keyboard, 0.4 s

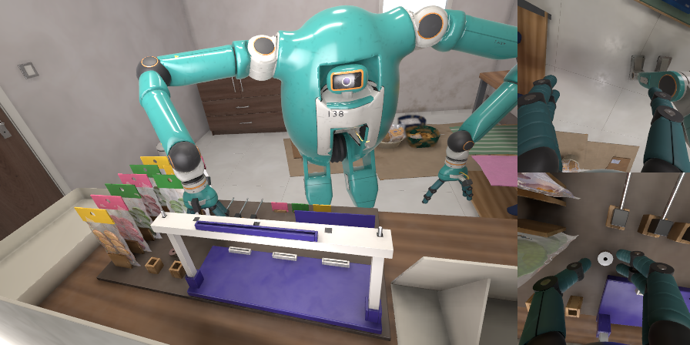R -222 490 543, 0 100 0, 100 0 -5, 36, tips 0 -27 146, 12 26 147, -12 26 147. L 591 709 785, 0 100 0, -100 0 2, 126, tips 0 75 145, 12 -74 147, -12 -74 147. Base. Camera 1298, -9 52 85, 98 18 0

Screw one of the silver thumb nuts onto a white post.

R> d1 f13 w1 q1
